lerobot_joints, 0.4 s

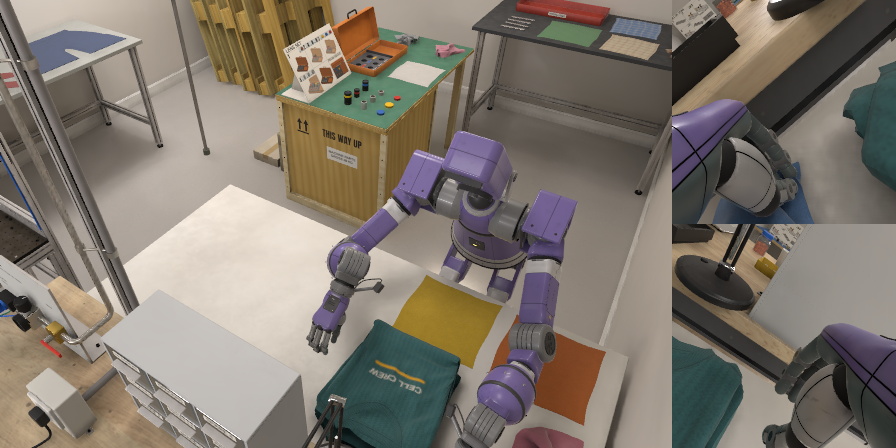R joints 85 24 -26 103 23 -94 29, 642 -161 962, 21 0 -98, 98 1 21, 32, tips 15 24 124, 21 70 125, 4 70 125, -13 71 122. L joints 94 17 -28 45 36 -59 -4, 762 223 816, 7 -1 -100, -98 16 -7, 0, tips 16 -44 122, 21 -58 124, 4 -55 124, -13 -53 122. Torso joints 333. Base. Camera 1260 302 2067, -61 -43 -67, -56 83 -2
{"right_j1.pos": 85.0, "right_j2.pos": 24.3, "right_j3.pos": -26.4, "right_j4.pos": 103.2, "right_j5.pos": 23.5, "right_j6.pos": -94.3, "right_j7.pos": 29.0, "right_grip.pos": 33, "right_thumb_x.pos": 14.9, "right_thumb_y.pos": 23.6, "right_thumb_z.pos": 124.3, "right_index_x.pos": 20.8, "right_index_y.pos": 69.9, "right_index_z.pos": 125.0, "right_middle_x.pos": 3.8, "right_middle_y.pos": 70.3, "right_middle_z.pos": 125.1, "right_ring_x.pos": -12.5, "right_ring_y.pos": 70.6, "right_ring_z.pos": 121.6, "left_j1.pos": 94.4, "left_j2.pos": 17.4, "left_j3.pos": -28.3, "left_j4.pos": 45.0, "left_j5.pos": 35.8, "left_j6.pos": -59.2, "left_j7.pos": -3.6, "left_grip.pos": 0, "left_thumb_x.pos": 16.0, "left_thumb_y.pos": -44.4, "left_thumb_z.pos": 121.7, "left_index_x.pos": 21.1, "left_index_y.pos": -57.8, "left_index_z.pos": 124.5, "left_middle_x.pos": 4.0, "left_middle_y.pos": -55.1, "left_middle_z.pos": 123.8, "left_ring_x.pos": -12.9, "left_ring_y.pos": -53.1, "left_ring_z.pos": 121.8, "t1.pos": 332.7, "forward.pos": 0.0, "left.pos": 0.0, "turn_left.pos": 0.0}

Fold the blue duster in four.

{"right_j1.pos": 85.0, "right_j2.pos": 24.2, "right_j3.pos": -26.4, "right_j4.pos": 103.2, "right_j5.pos": 23.4, "right_j6.pos": -94.3, "right_j7.pos": 29.0, "right_grip.pos": 32, "right_thumb_x.pos": 14.9, "right_thumb_y.pos": 23.8, "right_thumb_z.pos": 124.3, "right_index_x.pos": 20.8, "right_index_y.pos": 70.1, "right_index_z.pos": 125.1, "right_middle_x.pos": 3.8, "right_middle_y.pos": 70.5, "right_middle_z.pos": 125.2, "right_ring_x.pos": -12.6, "right_ring_y.pos": 71.0, "right_ring_z.pos": 121.4, "left_j1.pos": 91.8, "left_j2.pos": 22.6, "left_j3.pos": -26.2, "left_j4.pos": 60.8, "left_j5.pos": 36.0, "left_j6.pos": -66.4, "left_j7.pos": 1.0, "left_grip.pos": 0, "left_thumb_x.pos": 16.0, "left_thumb_y.pos": -49.3, "left_thumb_z.pos": 119.6, "left_index_x.pos": 20.3, "left_index_y.pos": -50.7, "left_index_z.pos": 122.6, "left_middle_x.pos": 4.0, "left_middle_y.pos": -54.6, "left_middle_z.pos": 123.2, "left_ring_x.pos": -12.9, "left_ring_y.pos": -53.6, "left_ring_z.pos": 121.8, "t1.pos": 332.8, "forward.pos": 0.1, "left.pos": 0.0, "turn_left.pos": 0.0}
